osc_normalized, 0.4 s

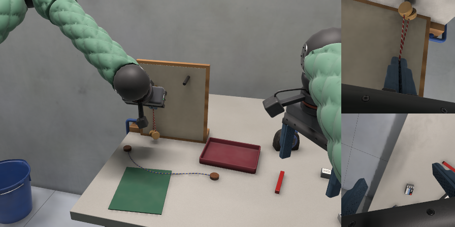R 807 -155 203, 0 0 -100, 0 100 0, 110. L 682 343 133, 45 62 -65, -81 59 0, 2. Camera 404 -518 565, 32 83 -45, 93 -36 -1

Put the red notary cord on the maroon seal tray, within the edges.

[0.000, 0.001, 0.000, 0.000, 0.000, 0.000, -1.00, -0.113, -0.158, 0.052, 0.000, 0.000, 0.000, 0.98]
